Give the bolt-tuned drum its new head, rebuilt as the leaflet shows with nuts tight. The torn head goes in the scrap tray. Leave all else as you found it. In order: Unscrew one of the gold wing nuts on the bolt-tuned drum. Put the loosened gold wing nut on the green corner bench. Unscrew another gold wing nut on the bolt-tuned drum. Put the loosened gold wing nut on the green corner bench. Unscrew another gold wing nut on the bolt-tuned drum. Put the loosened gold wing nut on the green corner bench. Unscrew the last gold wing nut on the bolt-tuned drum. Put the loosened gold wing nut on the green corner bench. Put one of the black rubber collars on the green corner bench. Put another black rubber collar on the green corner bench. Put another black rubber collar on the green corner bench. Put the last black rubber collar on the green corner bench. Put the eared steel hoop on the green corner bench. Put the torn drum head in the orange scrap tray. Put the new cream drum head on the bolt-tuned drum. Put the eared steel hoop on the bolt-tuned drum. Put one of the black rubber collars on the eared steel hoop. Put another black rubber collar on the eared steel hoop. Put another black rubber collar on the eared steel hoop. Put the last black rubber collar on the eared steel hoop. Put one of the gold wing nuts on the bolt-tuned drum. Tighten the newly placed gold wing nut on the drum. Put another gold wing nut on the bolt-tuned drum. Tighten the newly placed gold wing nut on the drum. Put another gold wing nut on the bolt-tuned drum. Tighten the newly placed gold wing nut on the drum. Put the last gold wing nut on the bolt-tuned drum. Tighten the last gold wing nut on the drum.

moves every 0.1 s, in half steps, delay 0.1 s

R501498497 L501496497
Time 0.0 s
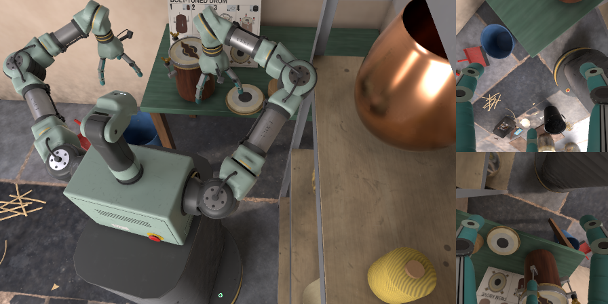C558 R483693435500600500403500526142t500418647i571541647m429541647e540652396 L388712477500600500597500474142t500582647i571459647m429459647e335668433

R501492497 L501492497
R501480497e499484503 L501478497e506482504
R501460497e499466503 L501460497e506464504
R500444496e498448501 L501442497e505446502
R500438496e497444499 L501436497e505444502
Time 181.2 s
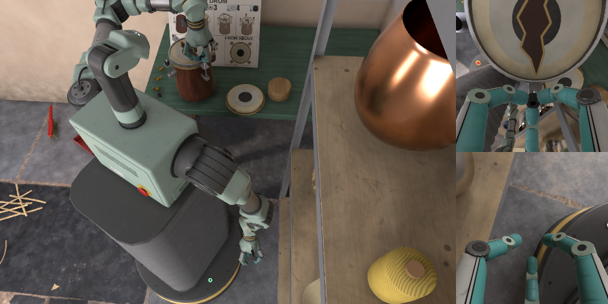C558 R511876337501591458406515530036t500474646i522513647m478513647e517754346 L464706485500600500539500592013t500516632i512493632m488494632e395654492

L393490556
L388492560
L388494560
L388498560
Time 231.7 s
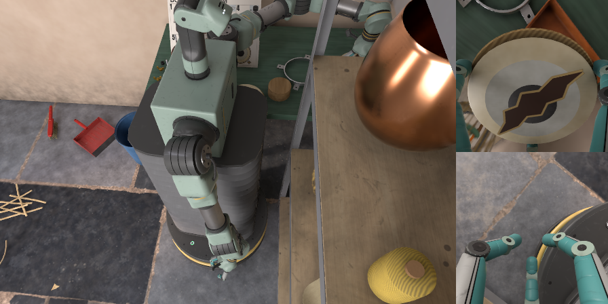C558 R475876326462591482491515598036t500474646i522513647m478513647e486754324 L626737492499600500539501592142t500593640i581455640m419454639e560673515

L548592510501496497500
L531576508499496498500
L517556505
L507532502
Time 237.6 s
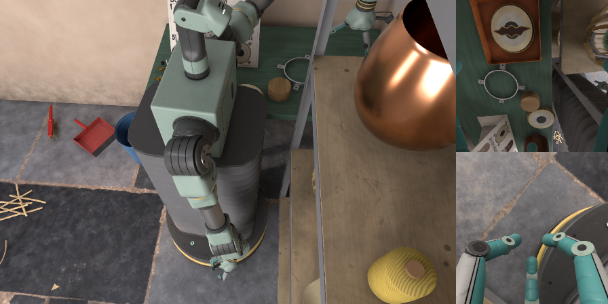C558 R476876326462591482489515598036t500474646i522513647m478513647e487754324 L602694481499600500533500405142t500602633i588449634m412449634e546645524

B488496543
B485494553
B483493562
B482492570
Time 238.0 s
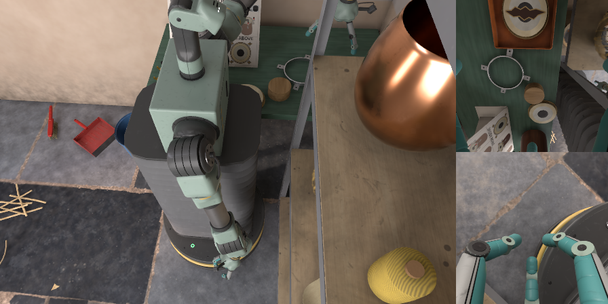C558 R481876326465591477477515596036t500474646i522513647m478513647e493754326 L587694497499600500544500410142t500602633i588449634m412449634e523645533

B480492577
B478491582
B477490585
B477490586
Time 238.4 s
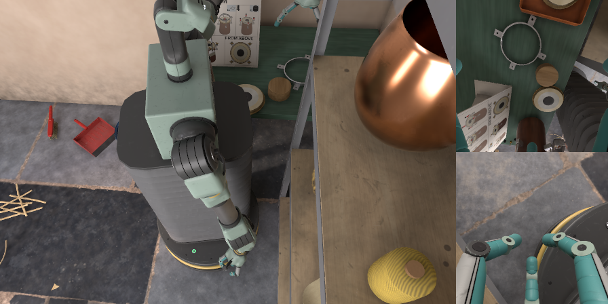C558 R489876328471591470457515589036t500474646i522513647m478513647e501754332 L556694518499600500562500422142t500602633i588449634m412449634e485645539

B477490587
B477490586
B478490583
B479491578
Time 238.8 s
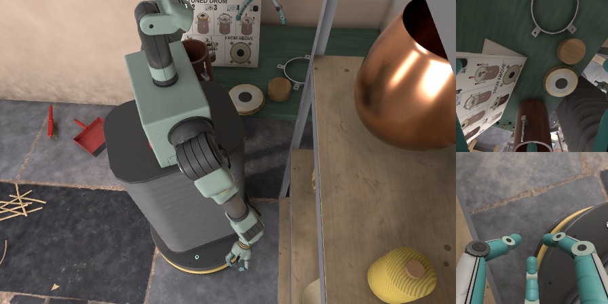C558 R497876333479591464437515576036t500474646i522513647m478513647e508754339 L517694533500600500579500439142t500602633i588449634m412449634e444645537

B481492572
B483493564
B485494556
B487496546
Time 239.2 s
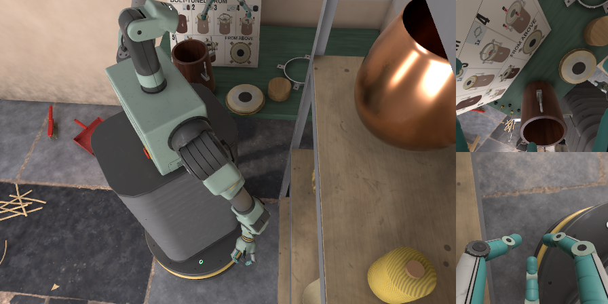C558 R503876338486591461423515562036t500474646i522513647m478513647e513754346 L484693538500600500590500455142t500602633i588449634m412449634e413646528

B490497536
B494498525
B497498514
hold
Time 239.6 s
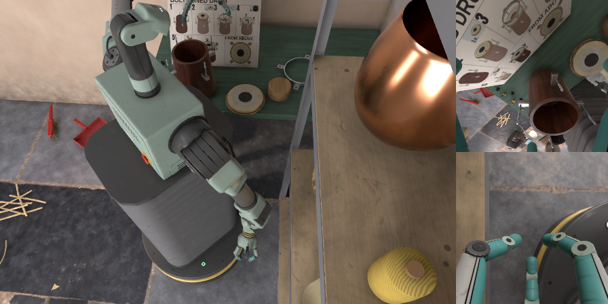C558 R506876341490591459418515555036t500474646i522513647m478513647e514754349 L468693538500600500593500464142t500602633i588449634m412449634e400646523

hold
hold
hold
L500496494
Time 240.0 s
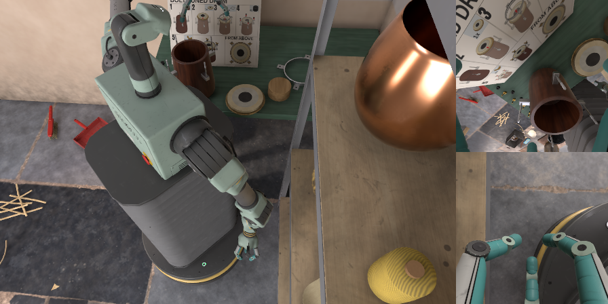C558 R506876341490591459418515555036t500474646i522513647m478513647e514754349 L468694538500600500593500464142t500602633i588449634m412449634e400645523

L513494478500506500500
L533494456500510500500
L554500427500518500500
L571510408500522500500
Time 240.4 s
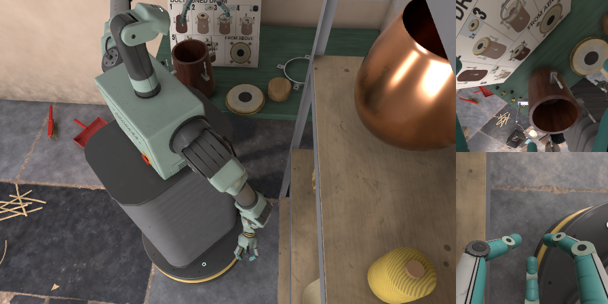C558 R506876341490591459418515555036t500474646i522513647m478513647e514754349 L471693534500600500592500461142t500602633i588449634m412449634e404645523

L578518394500526500500
L581520391500526500500
L581524389500526500500
L581528391499526498500
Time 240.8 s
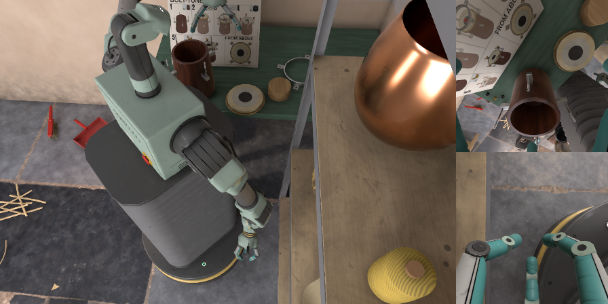C558 R506876341490591459418515555036t500474646i522513647m478513647e514754349 L485696517499600500585501448142t500602633i588449634m412449634e418645524

L580540394499526498500
L576552400499526498500
L569572409499526498500
L559588418499526498500
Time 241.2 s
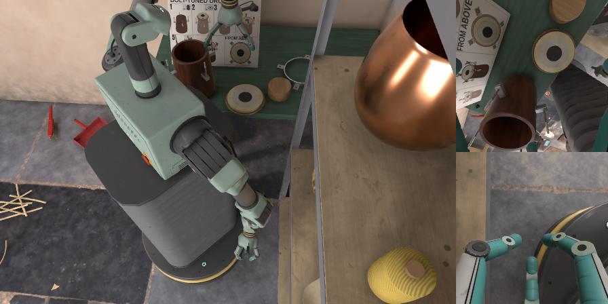C558 R506876341490591459418515555036t500474646i522513647m478513647e514754349 L499704499499600500576501435142t500602633i588449634m412449634e435649522

L548606433499526498500
L536616448499526498500
L523626464499528498500
L514630476499528498500
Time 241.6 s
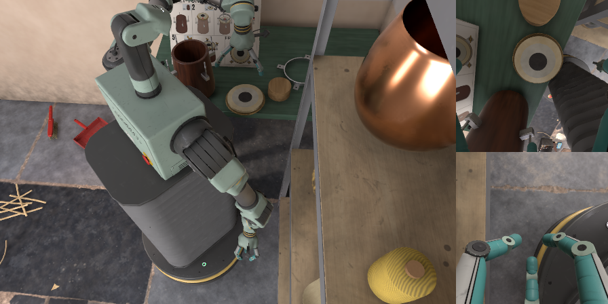C558 R506876341490591460418515555036t500474646i522513647m478513647e514754349 L508723487500600500564500424142t500602633i588449634m412449634e446660520

L506634487500526500500
L502630495500524500500
L499620498500522500500
L499604498501520497500
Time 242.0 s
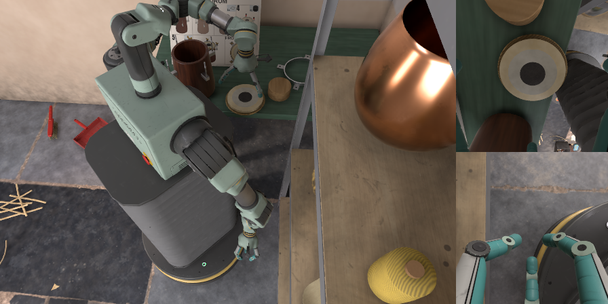C558 R506876341490591459418515555036t500474646i522513647m478513647e514754349 L509747485499600500552500414142t500602633i588449634m412449634e450674518

L499582498501516497500
L497560499501510497500
L497532499
L497512499500502500500
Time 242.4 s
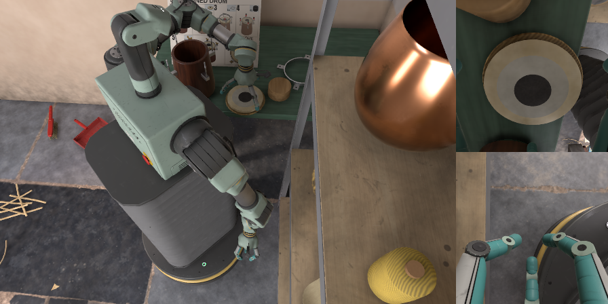C558 R506876341490591459418515555036t500474646i522513647m478513647e514754349 L509761485500600500544500410142t500602633i588449634m412449634e450682517

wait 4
L498498501
hold
L496498501
hold
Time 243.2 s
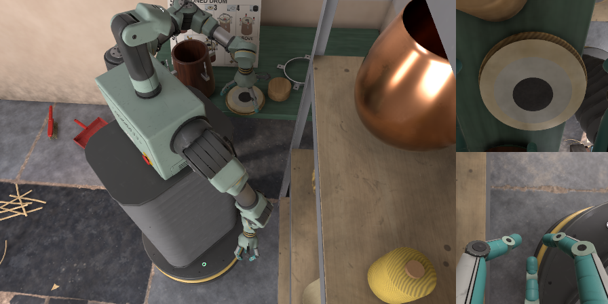C558 R506876341490591459418515555036t500474646i522513647m478513647e514754349 L509762485500600500543500410142t500602633i588449634m412449634e450682517

L498498501
hold
hold
L499510496
L498522494499500498500
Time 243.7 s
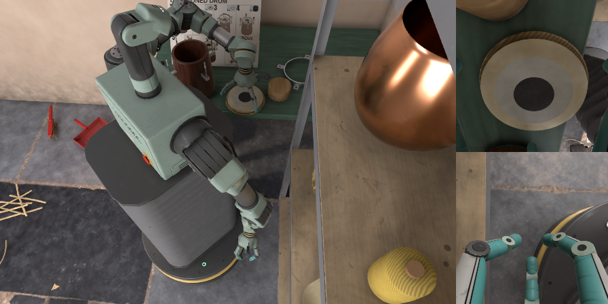C558 R506876341490591460418515555036t500474646i522513647m478513647e514754349 L509762486500600500543500410142t500602633i588449634m412449634e450682517

L497532492
L496532495
L497522497
hold
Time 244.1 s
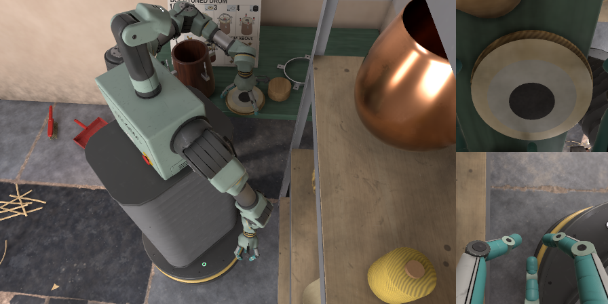C558 R506876341490591459418515555036t500474646i522513647m478513647e514754349 L509768485500600500543500410142t500602633i588449634m412449634e450686517

hold
hold
Lt500496503i496502503m503502502
Lt500495504i495503504m504502503
Lt500495504m504502503
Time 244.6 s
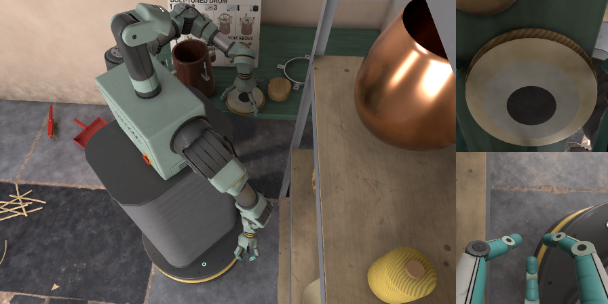C558 R506876341490591460418515555036t500474646i522513647m478513647e514754349 L509769485501600500543500410142t500599635i586450636m414450635e450686517

Lt500496503i495503504m505503504
Lt500496503i495503504m505503504
Lt500496503m505503504
Lt500496503i495503504m505503504
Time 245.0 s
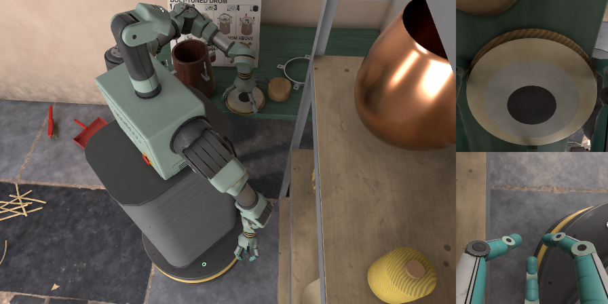C558 R506876341490591460418515555036t500474646i522513647m478513647e514754349 L509768485500600500543500410142t500594639i582452639m416452638e451686517

Lt500501499i495503504m506503504
Li499501501
Lt500497502i495503503
Lt500490505i487508507m513508507
Lt500484507i478513509m522512509
Lt500483507i475514510m525514510
hold
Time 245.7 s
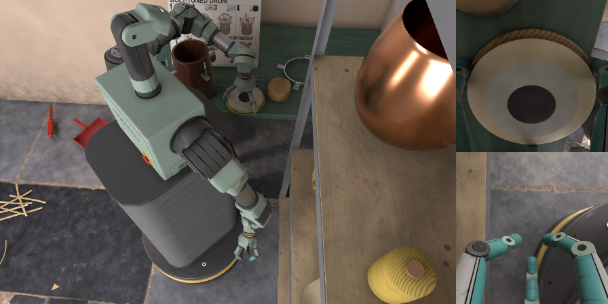C558 R506876341490591460418515555036t500474646i522513647m478513647e514754349 L509768485500600500543500410142t500592640i580454640m419454639e451686516

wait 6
L497502499
L497496499
L498490501
L498482501
L499474498
L499478498
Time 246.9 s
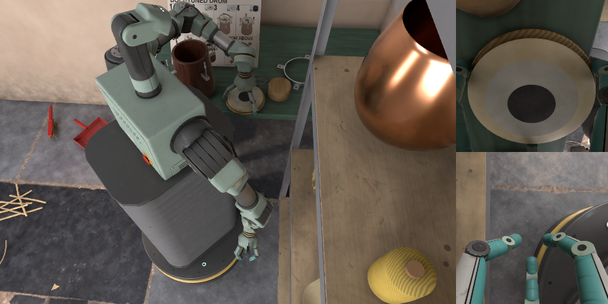C558 R506876341490591459418515555036t500474646i522513647m478513647e514754349 L509766485501600500543500410142t500592640i580454640m419454640e450684517

L499486498
hold
hold
L497472499
L497446499
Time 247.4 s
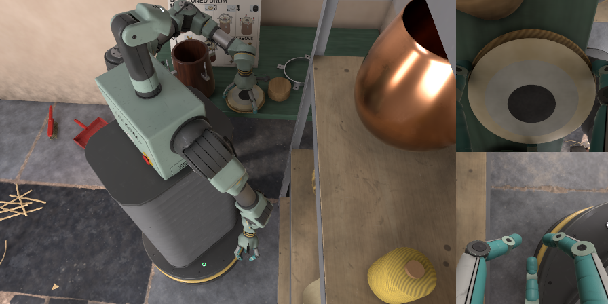C558 R506876341490591459418515555036t500474646i522513647m478513647e514754349 L509764485501600500543500410142t500592640i580454640m419454640e450683517

L497408499500502500500
L497388499
L499372498t500485506i476514510m525513510
L499366498500502500500
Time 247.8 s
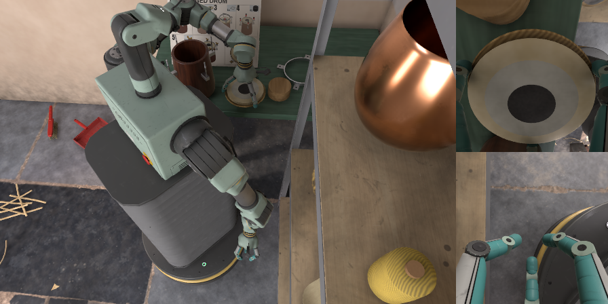C558 R506876341490591459418515555036t500474646i522513647m478513647e514754349 L509749485501600500542500409142t500592640i580454640m419454640e449672519

L496366500e494420500
L491364503501502502500e485422501
L479368506501502502500
L467370510
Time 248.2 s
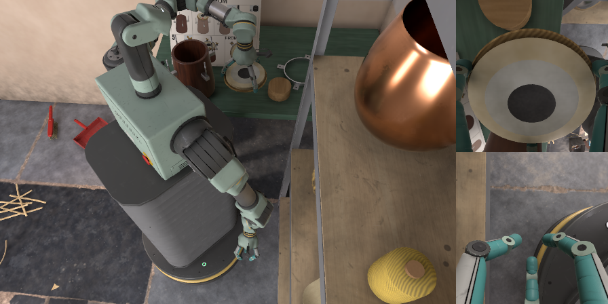C558 R506876341490591459418515555036t500474646i522513647m478513647e515754349 L508726485501600500541500409142t500593640i581454640m420454640e446657519

L447382517
L428394524500502500500
L405420533
L390446538
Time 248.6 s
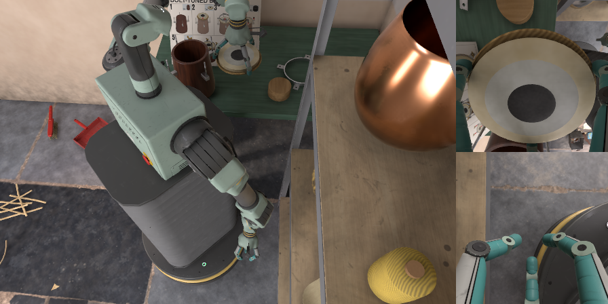C558 R506876341490591460418515555036t500474646i522513647m478513647e515754349 L499706488501600500540500408142t500593640i581454640m420454640e434646521

L379476542501502502500
L375494544
L375506544
L379510542
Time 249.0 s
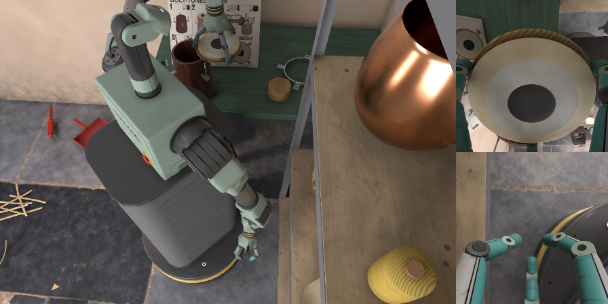C558 R506876341490591459418515555036t500474646i522513647m478513647e515754349 L478702496501600500539500408142t500593640i581454640m420454640e411646524

L392512536500502500500
R500498500 L407512530
L433518520501502502500
L456520514
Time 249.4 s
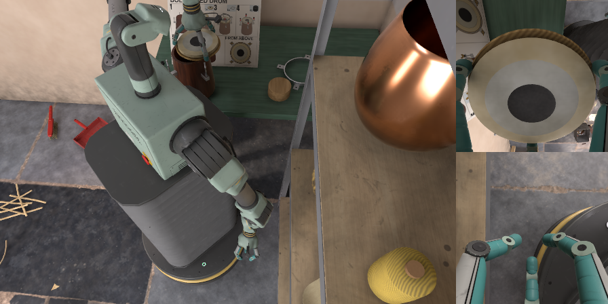C558 R506876341490591459418515555036t500474646i522513647m478513647e515754349 L460705503501600500538500408142t500593640i581454640m420454640e391651523

L479516506
Li474513509m523513509
hold
hold
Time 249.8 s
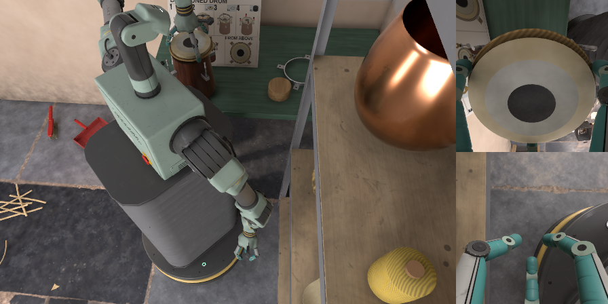C558 R506876341490591459418515555036t500474646i522513647m478513647e515754349 L456708504500600500538500408142t500593640i580454640m419454640e388653522

hold
hold
L500496496
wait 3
L490508497
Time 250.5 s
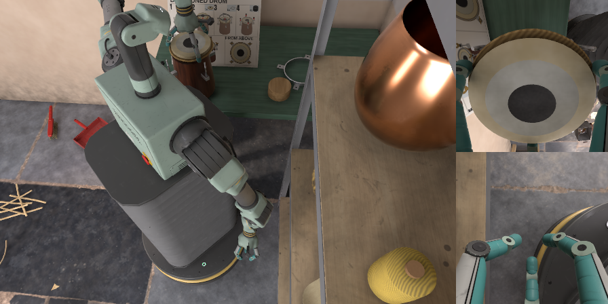C558 R506876341490591459418515555036t500474646i522513647m478513647e515754349 L456707504500600500538500408142t500593640i580454640m419454640e389653522

L482520498499500498500
L482528498
L490526497
L497520497
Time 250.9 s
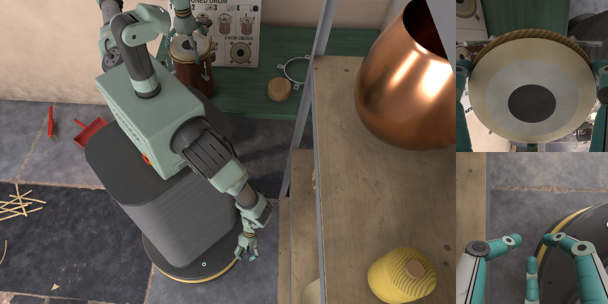C558 R506876341490591459418515555036t500474646i522513647m478513647e515754349 L454711504501600500538500408142t500593640i580454640m419454640e385656522

L501514497
hold
hold
hold
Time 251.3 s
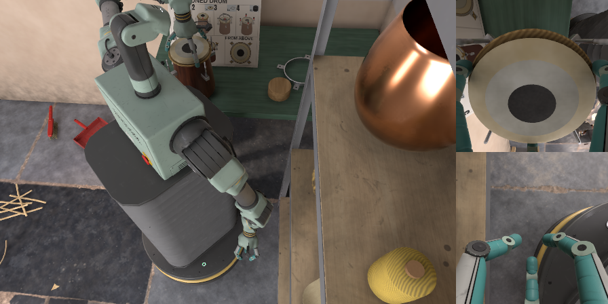C558 R506876341490591459418515555036t500474646i522513647m478513647e515754349 L454714504501600500538500408142t500593640i580454640m419454640e386657522

L499506496
L499516496
L499520496i476514509m525512509
L499514498
L499506498
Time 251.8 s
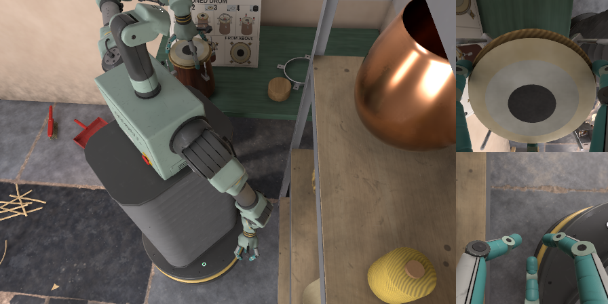C558 R506876341490591459418515555036t500474646i522513647m478513647e515754349 L454717504501600500538500408142t500593640i580454640m419454640e386658522

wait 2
Lt500493503i488507506m512506506
Lt500501500i500500501m500501500
Lt500501499i501499499m499499499
Lt500502498i502499498m498499498
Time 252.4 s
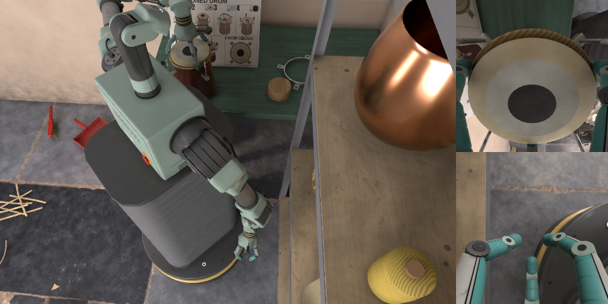C558 R506876341490591459418515555036t500474646i522513647m478513647e514754349 L454717504501600500538500408142t500595639i582454640m418454639e386658522

Lt500503497i503498497m497498497
Lt500507494i507496494m494496495
Li506496495
Lt500504497
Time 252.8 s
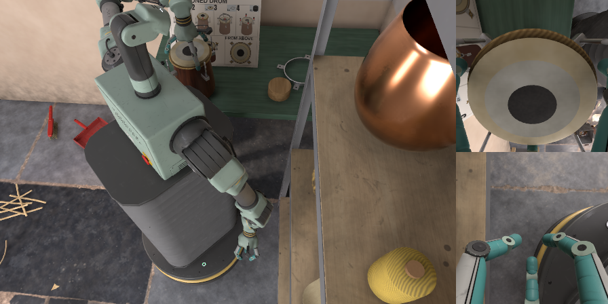C558 R506876341490591459418515555036t500474646i522513647m478513647e515754349 L454718504501600500538500408142t500601634i587451635m413450635e386658522

hold
Li500499500
L499484498
L499464496
L507440506500494500500
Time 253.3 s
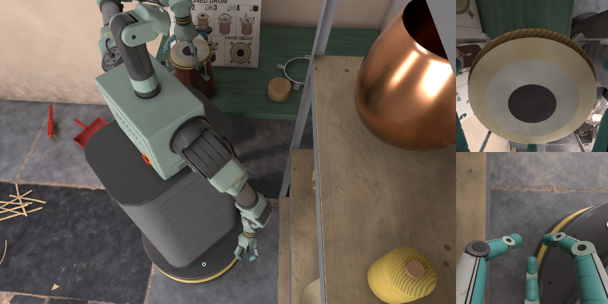C558 R506876341490591459418515555036t500474646i522513647m478513647e515754349 L453716504501600500538500408142t500602633i589449634m412450634e385657522

L517422524500480500500
L534418547500460500500
L549426569500438500500
L559442585501422502500
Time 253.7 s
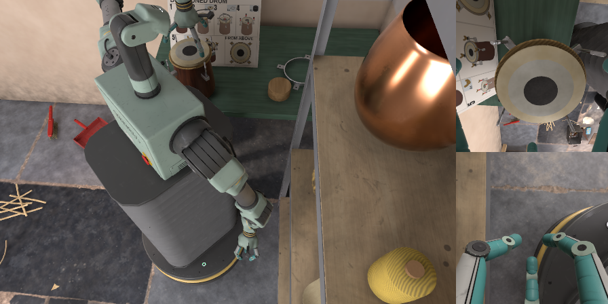C558 R506876341490591459418515555036t500474646i522513647m478513647e515754349 L458703511501600500556499417142t500602633i589449634m412450634e389652522

L564450592501414502500
L564458592501414502500e566470506
L563462590502416499500
L554480578502424499500
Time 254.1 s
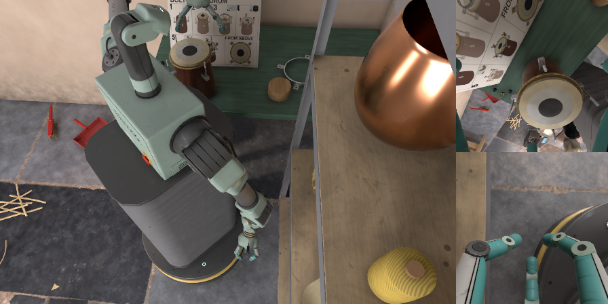C558 R506876341490591459418515555036t500474646i522513647m478513647e514754349 L469695527500600499590500456142t500602633i589449634m412450634e400647523

L544504561504436499500
L526520537502454499500
L513516519
L502504506502490499500
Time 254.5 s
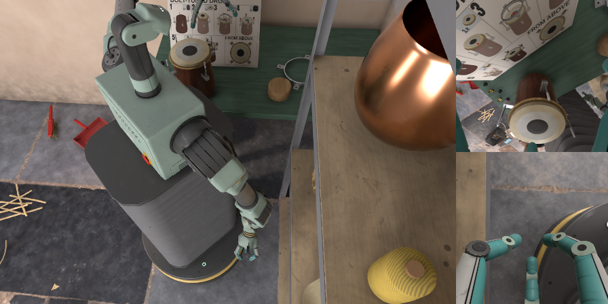C558 R506876341490591459418515555036t500474646i522513647m478513647e514754349 L475697536500600500599500486142t500602633i589449634m412450634e407648524

L499498498
hold
hold
B501500497
